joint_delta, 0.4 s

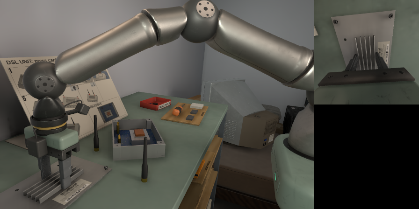R joints -18 62 32 63 -31 63 139, 600 366 18, 0 0 -100, -100 0 0, 51. Torso joints 477. Base. Camera 228 651 322, 39 -88 -28, -91 -42 4

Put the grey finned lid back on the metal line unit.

R501471504496515530492490
